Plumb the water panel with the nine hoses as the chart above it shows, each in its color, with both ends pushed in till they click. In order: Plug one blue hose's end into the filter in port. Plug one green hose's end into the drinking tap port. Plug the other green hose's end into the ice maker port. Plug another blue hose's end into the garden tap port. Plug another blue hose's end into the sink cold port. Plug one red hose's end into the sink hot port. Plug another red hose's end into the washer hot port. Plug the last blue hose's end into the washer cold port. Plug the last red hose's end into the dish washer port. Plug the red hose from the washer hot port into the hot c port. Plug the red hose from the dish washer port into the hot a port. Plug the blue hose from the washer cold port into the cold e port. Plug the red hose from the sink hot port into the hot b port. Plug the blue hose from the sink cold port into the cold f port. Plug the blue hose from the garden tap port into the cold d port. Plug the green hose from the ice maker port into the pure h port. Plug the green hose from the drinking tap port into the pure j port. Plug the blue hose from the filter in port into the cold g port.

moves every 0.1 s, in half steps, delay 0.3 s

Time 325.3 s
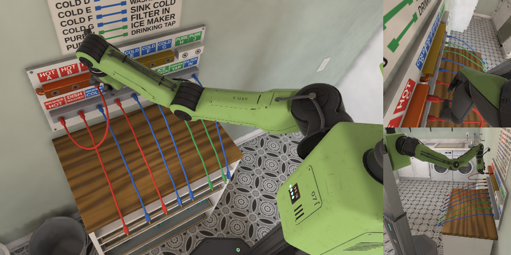C553 R448682417448585513584547528010t518530606i518565607m506544574r490540566e518651383

R509494437516454515500
R512506426513440506500
R512518421509434495500
R513524423507434489500
R517528424507432485500
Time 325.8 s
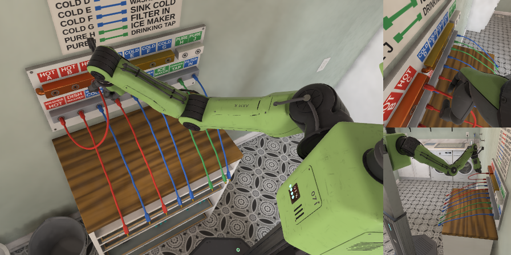C553 R449681405437578503565551556010t518530606i518565607m506544574r490540566e527664381

R522530424507434485500
R525534423505434485500
R529536421505434483500
R534538424504434482500
R537540425504434482500
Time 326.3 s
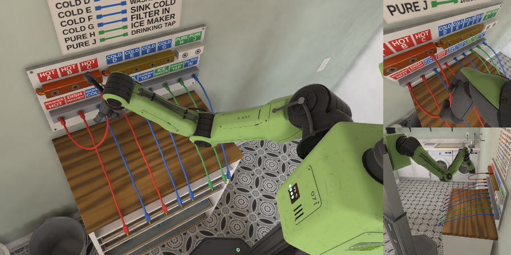C553 R455688384455585474525540588010t518530606i518565607m506544574r490540566e535674374

R539544424502434482500
R541546424503434484500
R543550425501434485500
R546552426500434483500
R548552425498432484500
